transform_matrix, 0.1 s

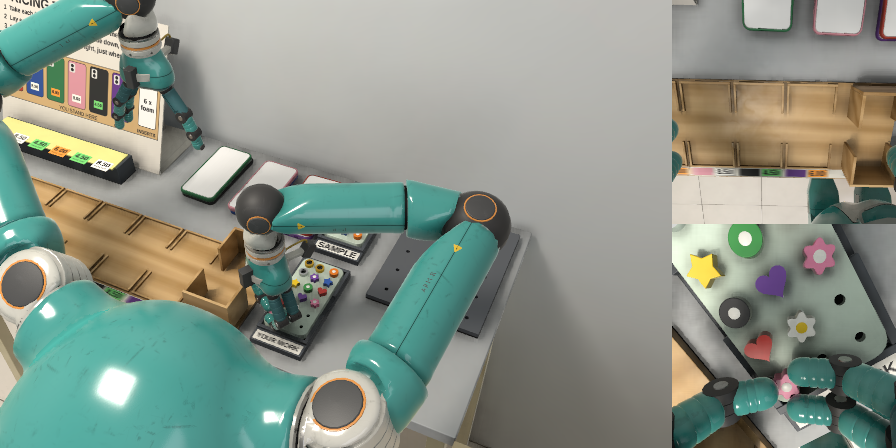R 321 6 26, 1 -1 -100, -47 -88 0, 4, tips 0 -12 129, 12 10 131, -12 9 130. L 427 266 245, 0 0 -100, 0 -100 0, 126, tips 0 75 145, 12 -74 147, -12 -74 147. Base. Camera -287 -416 928, 65 33 -69, 45 -89 0
right matrix: 0.882 -0.471 0.005 0.321 -0.471 -0.882 -0.007 0.006 0.008 0.003 -1.000 0.026; gripper: 0.004; thumb: 0.000 -0.012 0.129; index: 0.012 0.010 0.131; middle: -0.012 0.009 0.130
left matrix: 1.000 0.002 0.000 0.427 0.002 -1.000 -0.001 0.266 0.000 0.001 -1.000 0.245; gripper: 0.126; thumb: 0.000 0.075 0.145; index: 0.012 -0.074 0.147; middle: -0.012 -0.074 0.147
base: 0.000 0.000 0.000

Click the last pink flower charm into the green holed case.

right matrix: 0.882 -0.471 0.004 0.321 -0.471 -0.882 -0.007 0.006 0.007 0.004 -1.000 0.022; gripper: 0.003; index: 0.012 0.010 0.130
left matrix: 1.000 0.001 0.000 0.427 0.001 -1.000 -0.001 0.266 0.000 0.001 -1.000 0.245
